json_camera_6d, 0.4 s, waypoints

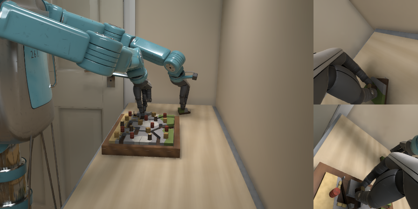R -52 15 1186, 1 97 26, 41 -24 88, 1, tips 15 37 124, 16 60 126, 7 44 69. L 114 2 1373, -2 97 24, -34 22 -91, 2, tips 15 -33 125, 16 -57 126, 6 -43 72. Base. Camera 377, 2 -97 -24
{"right": {"position": [-0.052, 0.015, 1.186], "rotation": [-0.914, -0.099, 0.393, 0.405, -0.240, 0.882], "gripper": 0.001, "thumb": [0.015, 0.037, 0.124], "index": [0.016, 0.060, 0.126], "middle": [0.007, 0.044, 0.069]}, "left": {"position": [0.114, 0.002, 1.373], "rotation": [0.941, 0.102, -0.323, -0.338, 0.223, -0.914], "gripper": 0.002, "thumb": [0.015, -0.033, 0.125], "index": [0.016, -0.057, 0.126], "middle": [0.006, -0.043, 0.072]}, "base": [0.000, 0.000, 0.000]}

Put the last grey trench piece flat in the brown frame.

{"right": {"position": [-0.052, 0.026, 1.188], "rotation": [-0.914, -0.100, 0.393, 0.406, -0.239, 0.882], "gripper": 0.000, "thumb": [0.015, 0.040, 0.123], "index": [0.017, 0.057, 0.125], "middle": [0.007, 0.044, 0.070]}, "left": {"position": [0.116, -0.040, 1.362], "rotation": [0.941, 0.101, -0.323, -0.338, 0.223, -0.914], "gripper": 0.000, "thumb": [0.015, -0.037, 0.124], "index": [0.016, -0.053, 0.125], "middle": [0.006, -0.043, 0.070]}, "base": [0.000, 0.000, 0.000]}
